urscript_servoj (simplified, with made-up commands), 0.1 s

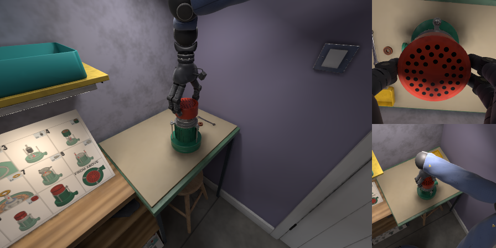R joints 139 25 -123 111 -66 37 42, 682 -98 233, 1 -1 -100, -63 77 -1, 94, tips 0 -60 177, 15 57 178, -15 57 178. Torso joints 526. Base. Head -8 36. Camera 142 -17 536, 80 -12 -59, -15 -99 0
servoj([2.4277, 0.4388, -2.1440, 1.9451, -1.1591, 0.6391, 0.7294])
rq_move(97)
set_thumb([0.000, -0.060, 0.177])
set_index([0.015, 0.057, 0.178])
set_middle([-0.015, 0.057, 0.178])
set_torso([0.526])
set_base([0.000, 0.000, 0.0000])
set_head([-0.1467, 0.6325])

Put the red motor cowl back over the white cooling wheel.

servoj([2.4118, 0.4414, -2.1436, 1.9538, -1.1525, 0.6192, 0.7379])
rq_move(122)
set_thumb([0.000, -0.031, 0.174])
set_index([0.015, 0.035, 0.176])
set_middle([-0.015, 0.034, 0.176])
set_base([0.000, 0.000, -0.0001])
set_head([-0.1451, 0.6319])
